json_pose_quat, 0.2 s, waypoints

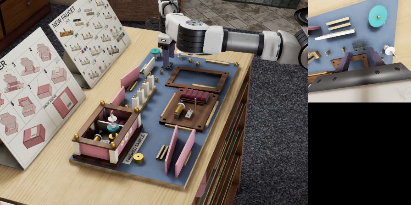R 792 -94 60, -1 0 -100, 19 -98 0, 57. Base. Camera -72 1401 1060, 44 -69 -57, -86 -52 -2
{"arm": {"position": [0.792, -0.094, 0.060], "rotation": [0.002, -0.995, -0.097, 0.005], "gripper": 0.057}, "base": [0.000, 0.000, 0.000]}

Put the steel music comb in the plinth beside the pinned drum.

{"arm": {"position": [0.794, -0.096, 0.052], "rotation": [0.001, -0.995, -0.097, 0.006]}, "base": [0.001, 0.000, 0.000]}
